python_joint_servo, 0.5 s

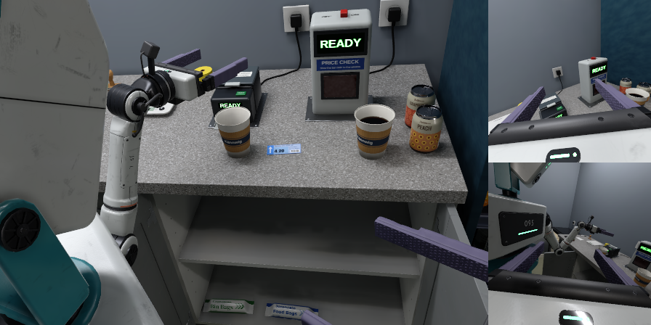R joints 32 34 -3 116 -51 85 -42, 332 -87 1195, -24 97 -7, 97 24 5, 128. L joints 18 25 32 126 -157 69 0, 537 521 1176, 94 32 -10, 32 -95 0, 128. Torso joints 377. Camera 129 -267 1553, 38 70 -61, 82 -56 -13
right.servo_j([0.560, 0.592, -0.053, 2.027, -0.895, 1.486, -0.733])
right.gripper.move(0.128)
left.servo_j([0.318, 0.436, 0.567, 2.194, -2.745, 1.201, -0.002])
left.gripper.move(0.128)
torso.move(0.377)

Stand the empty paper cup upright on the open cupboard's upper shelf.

right.servo_j([0.557, 0.593, -0.053, 2.027, -0.895, 1.485, -0.736])
left.servo_j([0.317, 0.436, 0.566, 2.192, -2.745, 1.198, -0.002])
torso.move(0.326)
